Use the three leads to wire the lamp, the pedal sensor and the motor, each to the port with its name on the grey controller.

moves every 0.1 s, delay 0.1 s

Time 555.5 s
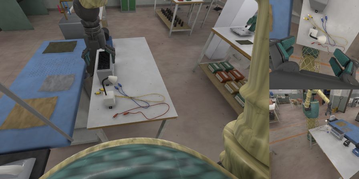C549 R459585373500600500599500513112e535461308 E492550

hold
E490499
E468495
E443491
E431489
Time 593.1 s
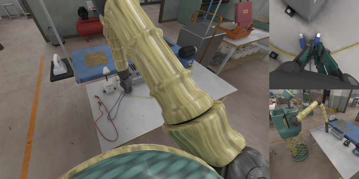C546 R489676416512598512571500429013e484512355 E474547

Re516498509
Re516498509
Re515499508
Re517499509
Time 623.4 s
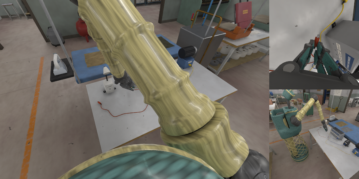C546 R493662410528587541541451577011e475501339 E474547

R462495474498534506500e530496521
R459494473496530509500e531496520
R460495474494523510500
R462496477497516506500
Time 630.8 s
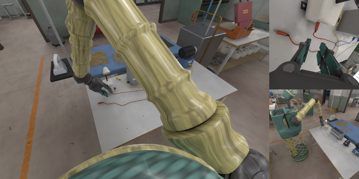C546 R452654392548585522578447534030e475503342 E474547

hold
hold
R500499499
R499499499500499500500
hold
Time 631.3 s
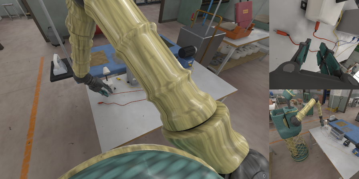C546 R452654392548585522578447534030e476503341 E474547

hold
hold
R510495494498498505540
R521491489496496510540
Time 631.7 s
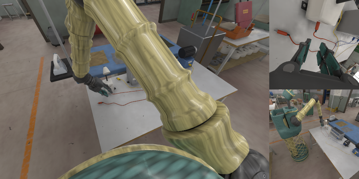C546 R453654392547585522578448535031e476503341 E474547

R534488488495494515537
R542490489495493519500e564465511
R545498499495493518500e567476517
R545508510495493516500e562491523
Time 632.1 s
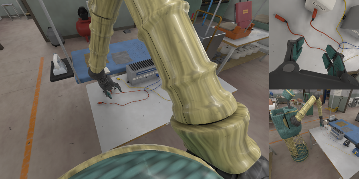C546 R468650387524595519584470546070e495489344 E474547

R543515520496493514500e560503528
R539516526497494512500e561511532
R528516534498495510500e561521535
R513514543499495508500
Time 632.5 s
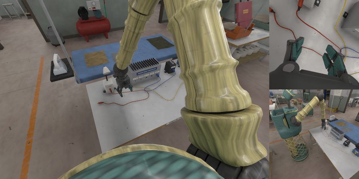C546 R486656396502599515583489555072e522489355 E474547

R498512547499496505500
R486509548500497502500
R479507547501498501500e510532521
R476505546502498500500e503532519
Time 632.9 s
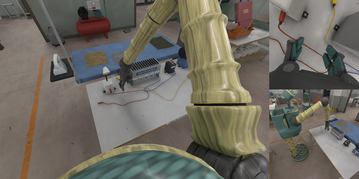C546 R484661417495599514580495560072e542503368 E474547

R477505546502498500500
R477506546501498501500
R477507545501498501500
R478506542502498501500
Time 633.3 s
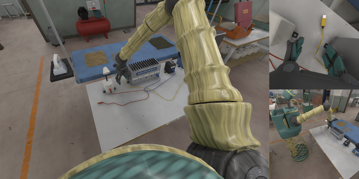C546 R475664437494599515578495562072e543518377 E474547

R482504533e493526510
R486502523e495520507
R492500511e496509503
Re497501500
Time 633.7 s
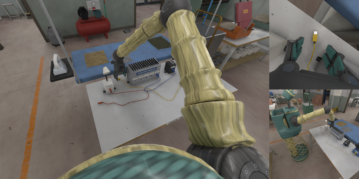C546 R469666451494599515577495564072e541530381 E474547

hold
R499499499
hold
R500500500500499500500
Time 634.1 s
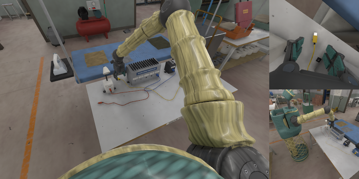C546 R469666451493598516577495563072e540530382 E474547

R500501500499499500460
R499503501498499500460
R499504502498499500460
R499505501497499499476
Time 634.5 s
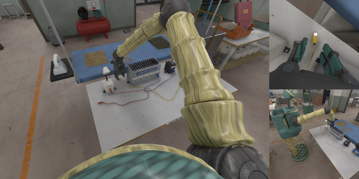C546 R468666451493599514576496565038e541531382 E474547

R499507501496498498500
R498509502495498498500
R498512503495499499500
R499515502495499499500
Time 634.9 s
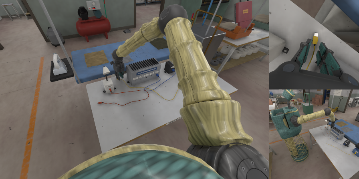C546 R468670452495600507575498567027e540537384 E474547

R499516501497499499500
R499515500
R500511499
R500504499
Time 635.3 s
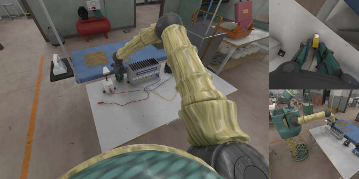C546 R468677453496600504574500567027e538544386 E474547

R500501500500500500473
hold
hold
hold
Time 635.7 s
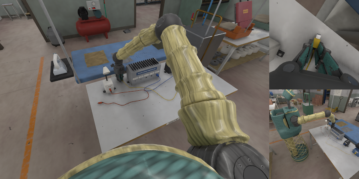C546 R468677453497600504574500567016e538545386 E474547

hold
hold
R500489499
R500477497
R504471484500504500500e513471493
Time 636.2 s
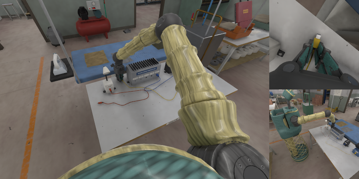C546 R468676452496600504574500567016e538544385 E474547

R510474469500507500500
R516481460500507500500
R520489455499506499500
R523494454499505499500e514467487
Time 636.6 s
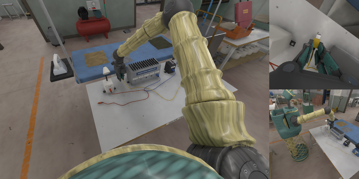C546 R472665442496600505579500561016e544529382 E474547

R525495455499504499500e515470487
R529495457499504500500e515472487
R533495461499504500500e516473486
R539496471499504499500e522478488
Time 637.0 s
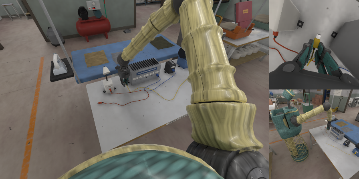C546 R483663422496600505583500556016e550514375 E474547

R545497483499504499500e528485490
R549498497499504500500e534492492
R550500508500504500500e538499495
R548500516500504499500e540504496
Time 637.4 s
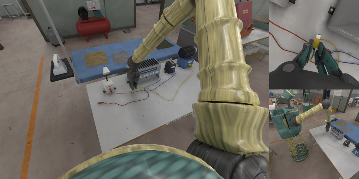C546 R502662414497600504586501551016e561507371 E474547

R547500519500504499500e538507496
R547500519500503499500e537508495
R546499520500503500500e536508495
R545500519500503499500e534509495
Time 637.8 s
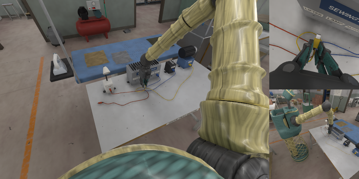C546 R523662421497600504589501546016e580510368 E474547

R540501519500503499500e529510495
R524506517
R507509515
R498507509
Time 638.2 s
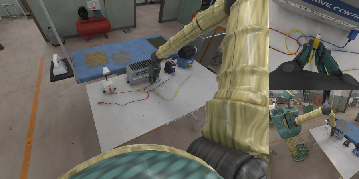C546 R539663429497600504591501542016e592515367 E474547

R498502503501501500500
hold
hold
R499500499
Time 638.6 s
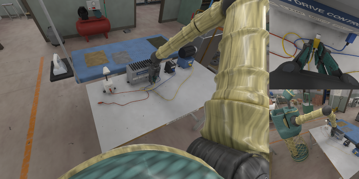C546 R539665432498600504591500542016e590516368 E474547

hold
R498500499
R498499499
hold
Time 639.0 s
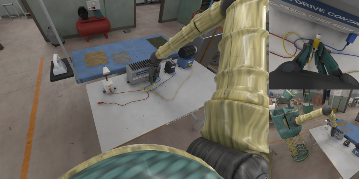C546 R539665432498600504591500542016e590516368 E474547

hold
hold
R492502507
R486504514
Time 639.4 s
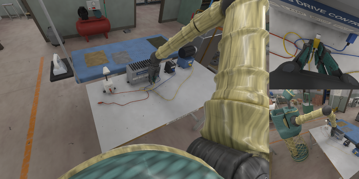C546 R538665432498600504591500542016e590516369 E474547

R486504514
R491503510
R495503505500500500500
R497502504
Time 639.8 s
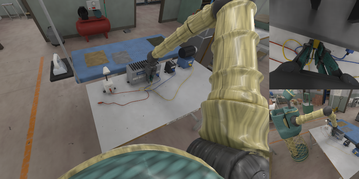C546 R533667438498600504591500542016e585520372 E474547

R497501504
R497501505
R497501505
hold
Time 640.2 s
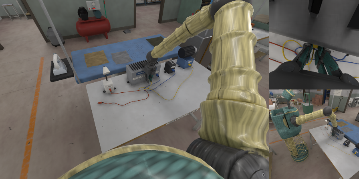C546 R533667439498600503591500542016e584521373 E474547

hold
R499501501
R501500497e504498498
R504500493e507497497
R508500489e507496496
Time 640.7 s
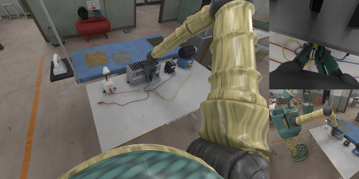C546 R533667438498600504591500542016e585520372 E474547

R510499488e508495495
R509499489e508496495
R505499494
hold
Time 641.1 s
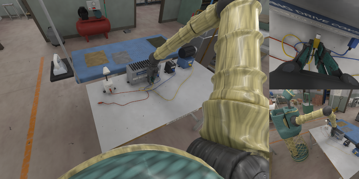C546 R537667434498600504591500542016e588519371 E474547

hold
hold
hold
R501499499
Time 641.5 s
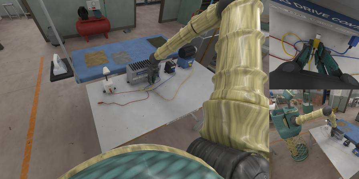C546 R537667433498600504591500542016e588518370 E474547

R501498500
hold
hold
hold
R493499506
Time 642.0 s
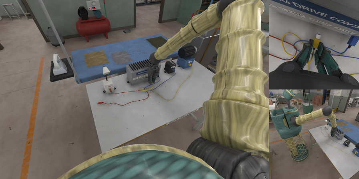C546 R538667433498600504591500542016e589518370 E474547

R487498511
R488499511
R493501507501501500500
R496501504
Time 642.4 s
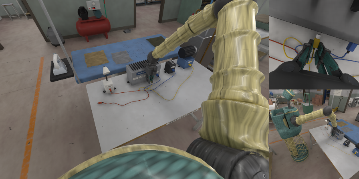C546 R534667437498600504591500542016e586520372 E474547

R498501504
R497501504
R497502504
hold
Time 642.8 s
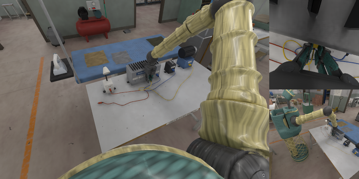C546 R533667439498600505591500541016e584520373 E474547

hold
hold
R499502501
hold
R498502503
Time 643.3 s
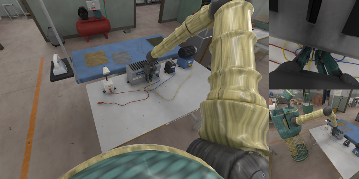C546 R533667439498600505591500541016e584520373 E474547

R497501505
R496501507
R495501509
R495501510
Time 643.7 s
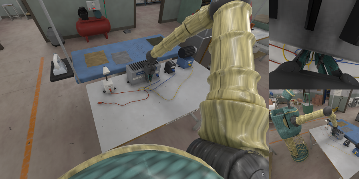C546 R532667441498600504591500541016e583521374 E474547

R494501511
hold
Re501504502
hold
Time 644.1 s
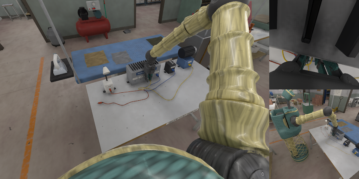C546 R532667442499600504591500541016e582522375 E474547

hold
R495502508502500501500
R495502509503500502500
R495503509504500502500
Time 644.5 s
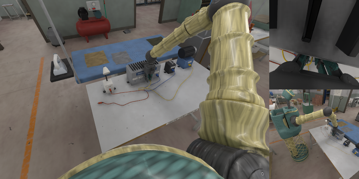C546 R532667442498600504591500541016e583523375 E474547

R495503509505500502500
R495502509502500501500
R494501509499501499500
R494501509499500499500
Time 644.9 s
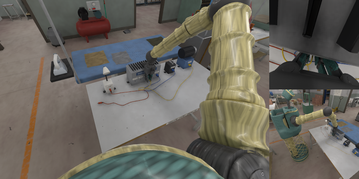C546 R532667442498600505591500541016e584522374 E474547

R494501509500500500500
R495501509501500501500
hold
hold
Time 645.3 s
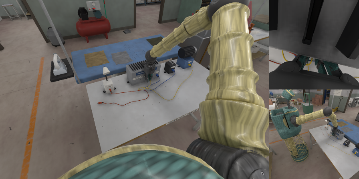C546 R532667442499600503591499542016e583523375 E474547

R496501506
R497501503
R498501500
R499500498
R499500497
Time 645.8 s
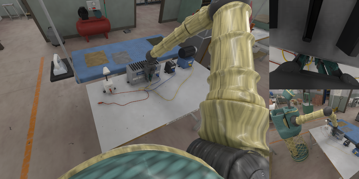C546 R532667441498600504591500541016e583522373 E474547

hold
R500500497
hold
R500500497500500500514
R499500498
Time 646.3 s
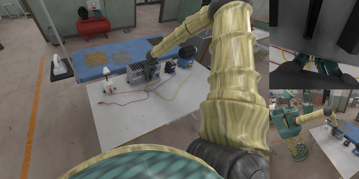C546 R532667440498600505591500541016e584521373 E474547

R498500499
R498499501
R500497500
R501489497
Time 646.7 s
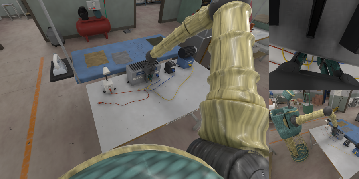C546 R532667441498600505591500541030e583521373 E474547

R503480493e511488490
R507475484
R510475477
R509479478
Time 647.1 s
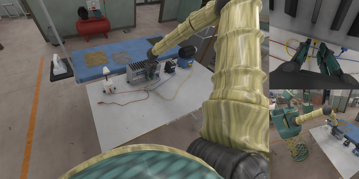C546 R534660437498600505591500541030e587516369 E474547

R507485482
R504492490
hold
hold
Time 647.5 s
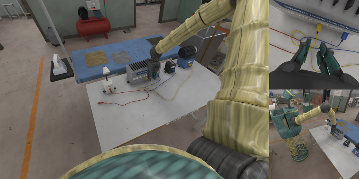C546 R537653430498600505591500541030e592508364 E474547

hold
R489499492500497500540
R477499484499493500540e491497502
R466499477499490500539e485495503
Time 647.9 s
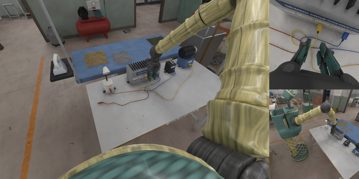C546 R535653429498600505590500543033e590508363 E474547

R460500472500488500500e478493504
R456500470500487500500e473492504
R456500469499486500500e472493504
R455501469499485500500e472495505
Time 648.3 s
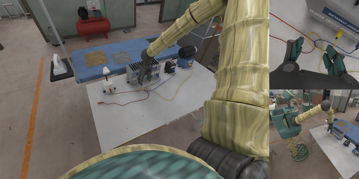C546 R519653418497600504582500558072e581505365 E474547

R455502470500485500500e471497505
R455503472500484500500e470499506
R455504472499482500500e469502506
R454505474499481501500e469505507
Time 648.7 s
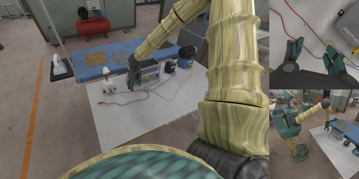C546 R499654405497600503566499575072e567503367 E474547

R454508474500480501500e468508508
R453509475500479500500e467510509
R453510476499478500500
R453511478499477501500
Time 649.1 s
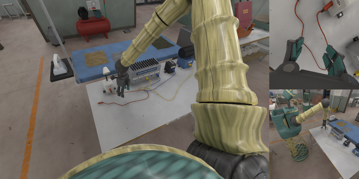C546 R478657394497600502540500592072e552506371 E474547

R453512479500476501500e466517508
R453513479500476501500e465518507
R453513480500476500500e466521507
R454511489500478500500
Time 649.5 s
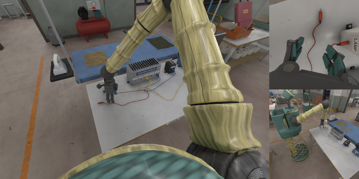C546 R458663384497600500505500600072e536513374 E474547

R458509500500482501500
R471505512500490501500
R485501518
R495499513
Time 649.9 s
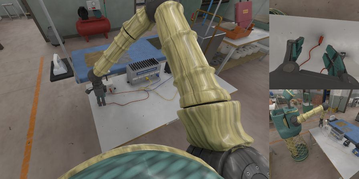C546 R441666384497600499479501598072e525522377 E474547

hold
hold
hold
R500502500500503501460
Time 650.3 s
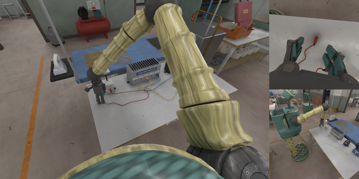C546 R439666387497600499479500598072e525524377 E474547

R500505499500506501460e498501500
R500506498501508500460e495500499
R499506498501509500472
R499508497500512500500
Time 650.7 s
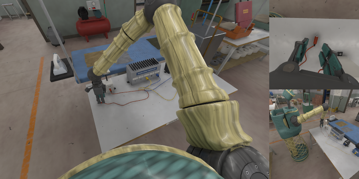C546 R439668387496600500487500599033e524524377 E474547

R500511497500514500500
R500513498500510500500
R500514499500505500500
R500513499
